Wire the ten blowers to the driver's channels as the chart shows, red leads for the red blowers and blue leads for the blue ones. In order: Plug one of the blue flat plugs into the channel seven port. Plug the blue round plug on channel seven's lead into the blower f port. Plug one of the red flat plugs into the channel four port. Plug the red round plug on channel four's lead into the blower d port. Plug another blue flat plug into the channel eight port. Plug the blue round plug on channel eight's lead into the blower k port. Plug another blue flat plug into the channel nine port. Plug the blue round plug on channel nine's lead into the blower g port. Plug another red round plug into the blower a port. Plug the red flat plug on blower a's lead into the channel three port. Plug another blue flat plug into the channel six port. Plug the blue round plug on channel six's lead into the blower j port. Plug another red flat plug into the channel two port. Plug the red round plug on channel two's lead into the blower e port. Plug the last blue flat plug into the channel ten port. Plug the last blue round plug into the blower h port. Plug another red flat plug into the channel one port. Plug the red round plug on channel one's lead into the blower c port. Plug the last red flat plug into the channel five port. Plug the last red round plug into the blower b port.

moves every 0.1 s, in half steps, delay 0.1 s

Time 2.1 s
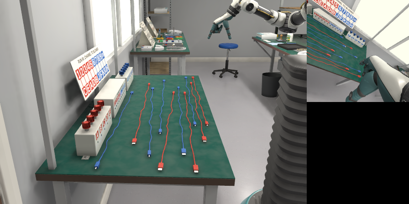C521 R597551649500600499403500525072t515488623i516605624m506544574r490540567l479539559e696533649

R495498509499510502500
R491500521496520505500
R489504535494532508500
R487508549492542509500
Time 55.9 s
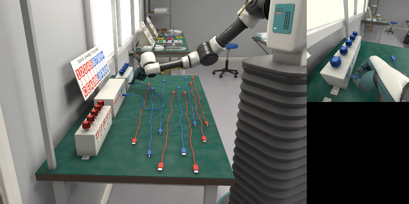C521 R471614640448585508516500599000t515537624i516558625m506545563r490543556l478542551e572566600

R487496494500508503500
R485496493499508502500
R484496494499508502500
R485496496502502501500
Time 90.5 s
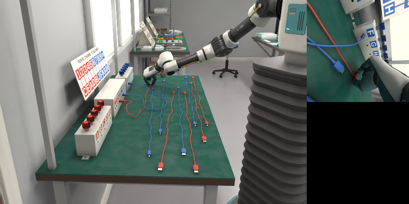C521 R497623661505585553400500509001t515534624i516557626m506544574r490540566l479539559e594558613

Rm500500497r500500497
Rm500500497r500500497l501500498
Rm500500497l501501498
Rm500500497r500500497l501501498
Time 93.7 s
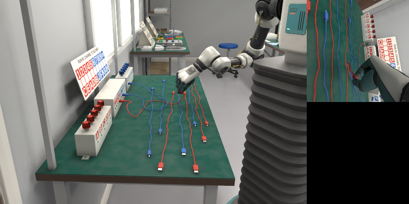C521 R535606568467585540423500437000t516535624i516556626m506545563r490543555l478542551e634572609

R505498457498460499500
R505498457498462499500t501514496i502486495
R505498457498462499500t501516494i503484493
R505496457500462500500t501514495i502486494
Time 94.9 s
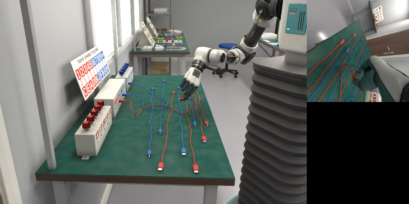C521 R537605543450586504493500400000t516536624i516556626m506545563r490543555l478542551e624568614

R501498493t501509497i502489496
hold
Rt501510497
hold
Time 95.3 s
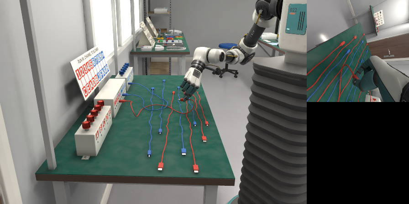C521 R537605542449586502496500400001t516535624i516556626m506545563r490543555l478542551e623569613

hold
R498500496
R495502496
hold
R500498497
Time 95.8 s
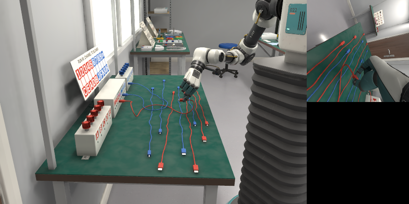C521 R537606541449586502496500400001t516535624i516556626m506545563r490543555l478542551e623569612

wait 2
B501501500
B508507500
B519516500
B531526500
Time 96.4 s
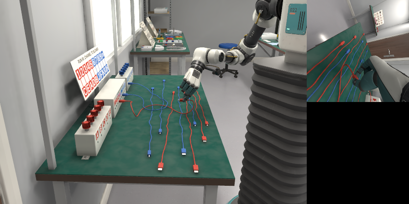C521 R537606541449586502496500400001t516535624i516556626m506545563r490543555l478542551e622569611

B539532500
R495500488501500498500 B542535500
B538533500
B530526500
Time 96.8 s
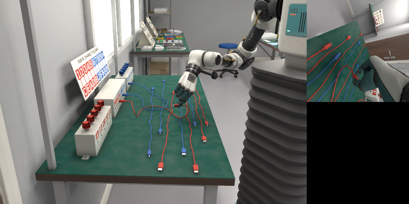C521 R528606521450586502496500400001t516535624i516556626m506545563r490543555l478542551e614571591

B519516500
hold
hold
hold
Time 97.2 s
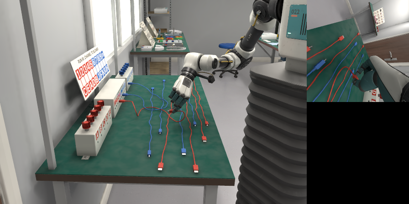C521 R523606510450587502496500400001t516535624i516556626m506545563r490543555l478542551e609568583

hold
hold
hold
hold
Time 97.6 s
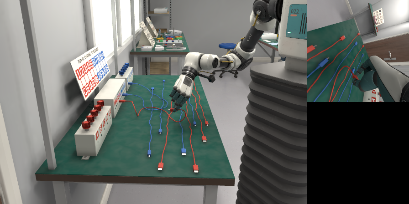C521 R524606512450586502496500400001t516535624i516556626m506545563r490543555l478542551e609569582

hold
hold
R484498494
R463496488
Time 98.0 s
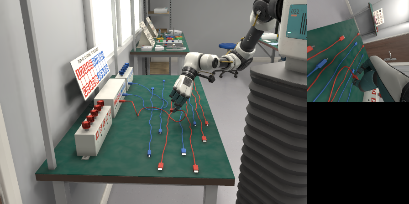C521 R524606511450586502496500400001t516535624i516556626m506545563r490543555l478542551e609569582

R442496483500498500500
R429498479
R417498478501498498500
R410498477501496498500t500511497i502490497
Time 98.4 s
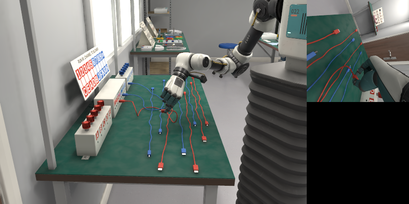C521 R512606509450586501497500400001t516535624i516556626m506545563r490543555l478542551e601575573

R410498477t500513496i502488496
R410498477498498499500t500516495i502485495
R409500478498498499500t502517494i503483493
R409504478500498500500t503519493i504480492
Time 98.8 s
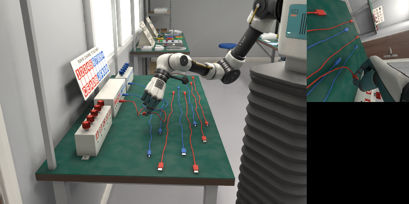C521 R493606504451587500499500400000t514536624i516556626m506545563r490543555l478542551e586578557

R413510479502498501500t503521492i504478490
R418514483502498501500t504522491
R434520489500498500500i502478489
R451524493i503478490
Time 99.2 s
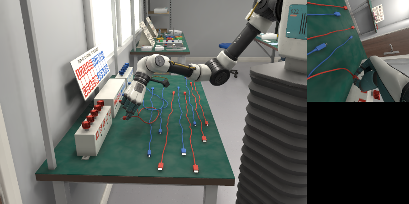C521 R473609500452588499501500400000t513536624i517556626m506545563r490543555l478542551e570575542

R470522498
R486514501
R497506500t505519493i503481492
R501500498t504512496i502488495
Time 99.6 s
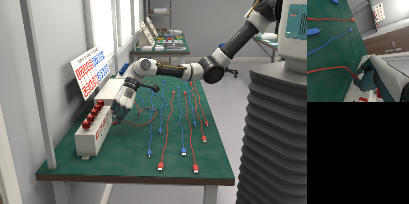C521 R465614499452588499502500400000t513536624i516556626m506545563r490543555l478542551e564571536

Rt504510497i502490496
hold
Rt503510497
Rt502510497
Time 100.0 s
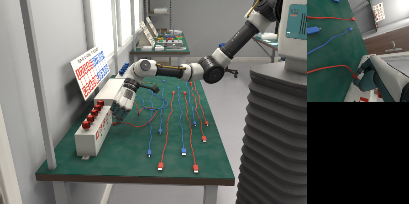C521 R465614499452588499501500400000t515536624i516557626m506545563r490543555l478542551e564571536

R504496501
R504494501
hold
hold
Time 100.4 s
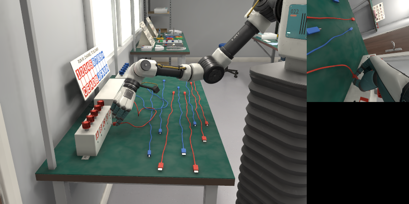C521 R465614499452588499501500400000t516535624i516556626m506545563r490543555l478542551e564571536

hold
R501496498501506506500
R501496498501510511500
R498498499502506510500
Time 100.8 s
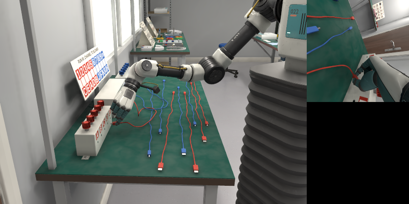C521 R465614499449586501499500400000t516535624i516556626m506545563r490543555l478542551e565572536

R493496499501502506500
R490496499
R492496501
R490494502500498500500
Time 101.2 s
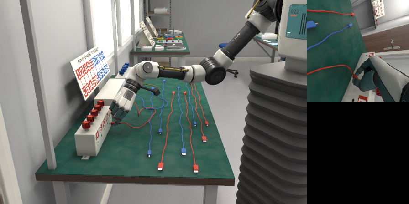C521 R463614499447585502497500400000t516535624i516556626m506545563r490543555l478542551e566572536

R492494501
hold
R500496500t501512496i501489496
Rt501514495i502487495
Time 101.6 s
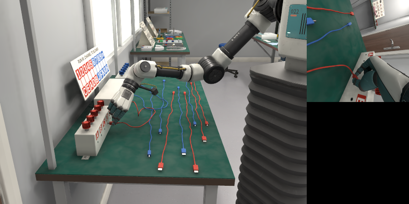C521 R462614499447585501498500400000t516535624i516556625m506545563r490543555l478542551e564571535

Rt501516494i502484494
Rt503521492i504480492
R497496500t503527488i505474487
R493496499502502501500t504528487i506472486
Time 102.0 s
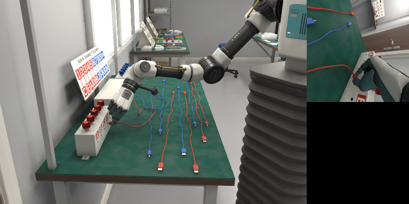C521 R462614500447585501498500400000t516536624i516556626m506545563r490543555l478542551e564571535

R492496501502500501500t503528487
R490496502500498500500
R487496503500496500500
R486494504500496503500
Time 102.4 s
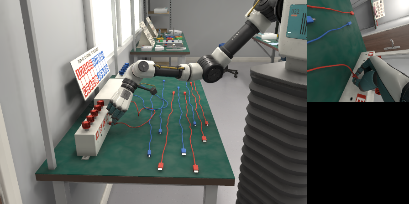C521 R461614500447585501499500400000t517537624i516556625m506545563r490543555l478542551e562570534

R487494503
R487496503500502503500
hold
hold
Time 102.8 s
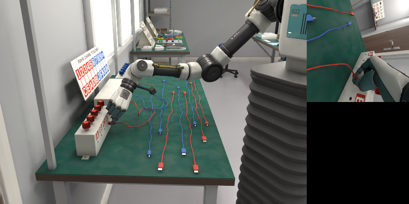C521 R460614500447585500500500400000t518537624i516556625m506545563r490543555l478542551e561569534

hold
Rt500527488i506471486
R496496502t499524490i505474488
R502496501t499519493i504478491
R506496499500500500500t499513495i503485494
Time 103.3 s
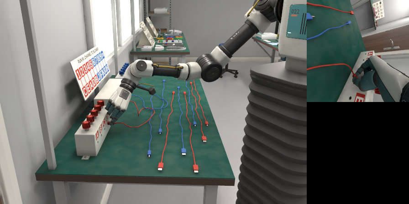C521 R460614500447585500500500400000t517537624i516557626m506545563r490543555l478542551e561569534

Rt500505498i501495498
Rt501499500i499501500
Rt501497500i499503500
Rt501496500i499504500
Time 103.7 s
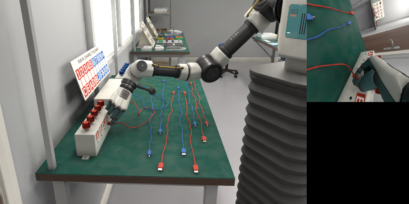C521 R460614500447585500500500400001t516536624i516558626m506545563r490543555l478542551e562569535

Rt499495500i499506499m500498503r500498504l500498504
Rt498497500i499504499m500499503l500499503
Ri500502500m500499508r500498507l501498506
Rm500500505l500499503
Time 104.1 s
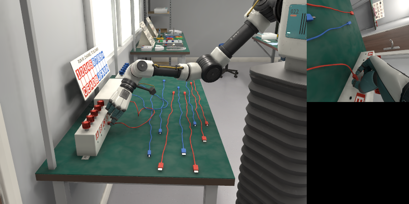C521 R460614500447585500500500400008t516531624i515563625m507544565r490542558l478541553e562569535

Rr500500502l500500503
Rm500500502r500500502l500500502
Rm500500502r500500502
Rm500500502
R504494498m500500502r500500502l501500501
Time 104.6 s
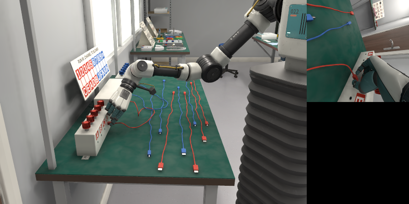C521 R460614500447585500500500400008t515530624i516564626m507543571r490541564l478540558e562569535

R507486498m500500502
R510476501m500500502r500499501
R516460508500506500500l500499501
R524452518500512500500t500497501i500502500
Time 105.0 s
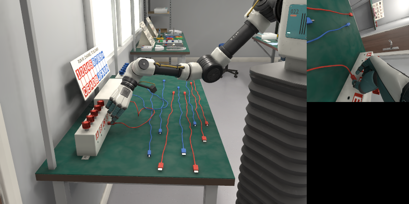C521 R461611500447585500499500400008t515530624i516564626m507543574r490540566l479540559e562570535

R530456536500522500500
R533464554500530500500
R532474561500534500500t500499500i499501500
R531484563502536501500
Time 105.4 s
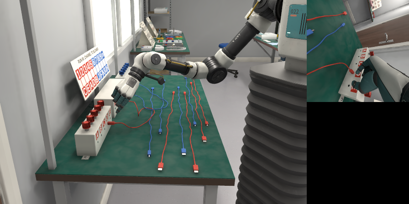C521 R467603509448585510481500402011t515528625i516565626m507543574r490540566l479539560e569573545

R528490563502538501500
R527492561500536500500
R527492561500536500500
R527494564500538500500
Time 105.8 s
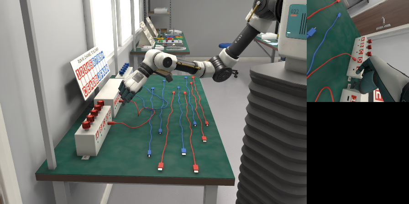C521 R473601523452585523456500410012t515528625i515565626m507543574r490540566l479539560e578575556

R527496564500538500500
R526496563500538500500
R526494563503536500500
R524494565503536500500
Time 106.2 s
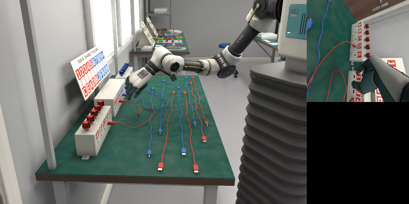C521 R479601538460585535433499426012t515528625i515565626m507543574r490540566l479539560e585574566

R524496565500538500500
R526496563500538500500
R526496563500536500500
R524494565500536500500
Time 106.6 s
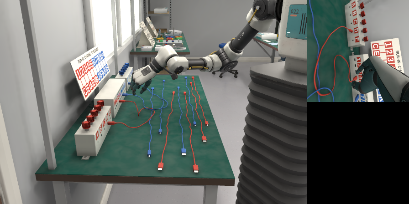C521 R484600552472585545415500447012t515528625i515565626m507543574r490540566l479539560e589569576

R524494565502538501500
R524494565503538500500
R523496563501536498500
R523496563500536500500
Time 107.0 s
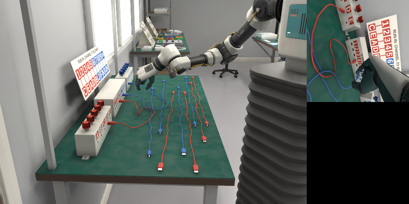C521 R490600567485585551404500471012t515528625i515565626m507543574r490540566l479539560e592562585

R522496560500536500500
R522494558500534500500
R517494548500528500500
R515496536501520498500
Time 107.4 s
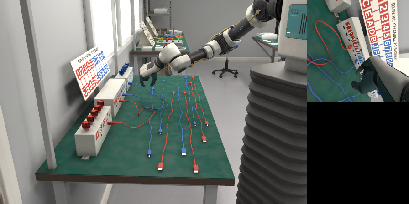C521 R495600580498585553400500496012t515528625i515565626m507543574r490540566l479539560e591552593

R507496519501512498500
R502496504
hold
hold
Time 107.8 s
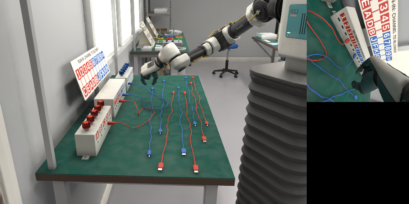C521 R496600584502585553400500503012t515528625i515565626m507543574r490540566l479539560e590547596

hold
hold
hold
R500498497
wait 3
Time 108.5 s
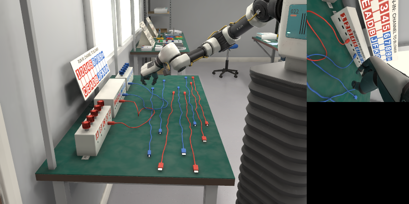C521 R496600584502585553400500503012t515528625i515565626m507543574r490540566l479539560e591548595

B499499500
B497495500
B494489500
B490484500
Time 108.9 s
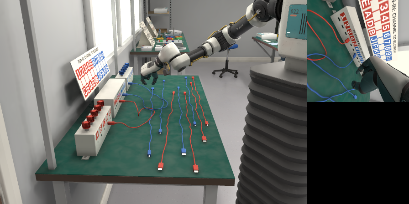C521 R496599585502585553400500503012t515528625i515565626m507543574r490540566l479539560e591548596

B487479500
B485475500
B482470500
B481468500
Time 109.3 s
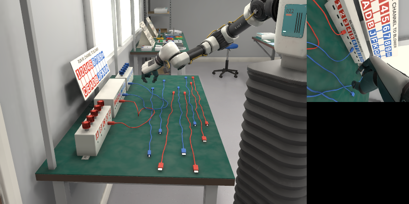C521 R497600597502585553400500503012t515528625i515565626m507543574r490540566l479539560e591548606

B480467500
B479466500
B479465500
B480466500
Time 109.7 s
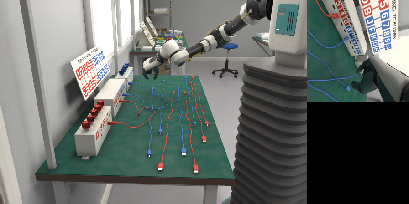C521 R499600613502585553400500503012t515528625i515565626m507543574r490540566l479539560e593548623

B481468500
B482470501
B484475501
B487479500
